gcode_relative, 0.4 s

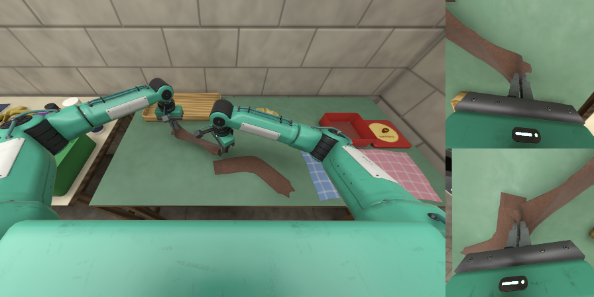R 514 5 118, 1 0 -100, 84 54 1, 4. L 643 240 117, 0 0 -100, -1 100 0, 4. Base. Head 0 54. Camera 129 2 662, 58 0 -81, 0 -100 0

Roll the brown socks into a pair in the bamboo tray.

T1 G91 G1 X-18.5 Y-87.2 Z1.3 A0.0 B-0.2 C2.5 S0.0
T2 G91 G1 X-29.0 Y-81.1 Z0.9 A0.1 B0.4 C3.0 S0.0
